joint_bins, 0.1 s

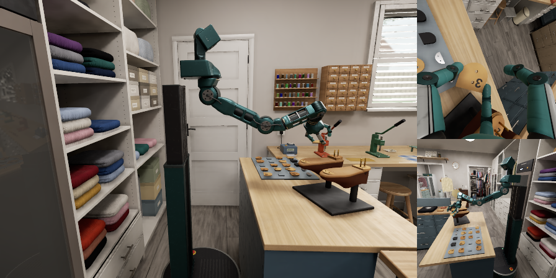R joints 10 56 60 50 -111 43, 722 28 1158, 60 29 -74, 62 -75 21, 64, tips 0 -57 152, 39 23 153, -16 9 153. Torso joints 786. Base. Camera 141 -1209 1433, -6 98 -21, 100 6 -2

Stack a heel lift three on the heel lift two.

134 129 130 127 128 138 85 128 128 128 128 128 128 128 128 128 128 128 128 128
